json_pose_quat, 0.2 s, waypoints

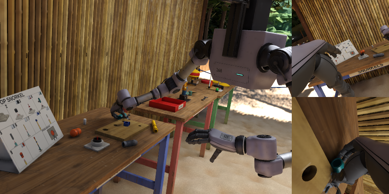R 244 -716 27, -61 -22 -76, 54 -82 -20, 38, tips 15 19 125, 23 72 126, 5 72 125, -11 40 66, -27 37 59. L 389 182 202, 17 -64 -75, -52 59 -62, 96, tips 15 12 123, 26 -105 124, 5 -106 125, -16 -106 122, -40 -102 103. Base. Camera 1113 832 587, -55 -80 -22, -83 54 11
{"right": {"position": [0.244, -0.716, 0.027], "rotation": [0.004, 0.887, 0.304, -0.347], "gripper": 0.038, "thumb": [0.015, 0.019, 0.125], "index": [0.023, 0.072, 0.126], "middle": [0.005, 0.072, 0.125], "ring": [-0.011, 0.040, 0.066], "little": [-0.027, 0.037, 0.059]}, "left": {"position": [0.389, 0.182, 0.202], "rotation": [0.016, 0.284, -0.891, 0.355], "gripper": 0.096, "thumb": [0.015, 0.012, 0.123], "index": [0.026, -0.105, 0.124], "middle": [0.005, -0.106, 0.125], "ring": [-0.016, -0.106, 0.122], "little": [-0.040, -0.102, 0.103]}, "base": [0.000, 0.000, 0.000]}

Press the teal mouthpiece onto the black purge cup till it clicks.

{"right": {"gripper": 0.020, "thumb": [0.015, 0.024, 0.125], "index": [0.022, 0.066, 0.126], "ring": [-0.011, 0.040, 0.065]}}
